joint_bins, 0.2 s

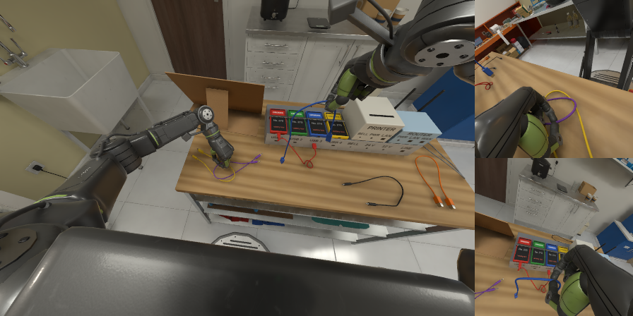R joints 104 50 -72 128 77 -103 98, 418 -163 362, 6 17 -98, 93 -36 -1, 0, tips 18 36 106, 20 49 108, 7 45 63, -10 43 56, -22 42 51. L joints 56 28 -70 71 99 -88 -82, 426 122 13, -16 9 -98, 51 86 0, 0, tips 18 -36 106, 20 -48 108, 7 -45 64, -10 -43 57, -22 -41 52. Torso joints 467. Base. Head 7 57. Camera 93 8 603, 54 7 -84, 12 -99 0

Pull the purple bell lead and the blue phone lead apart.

128 128 128 128 128 128 128 1 128 128 128 128 128 128 128 128 128 128 128 128 128 128 128 128 128 128 128 128 128 128 0 128 128 128 128 128 128 128 128 128 128 128 128 128 128 128 128 128 128 128 128 128
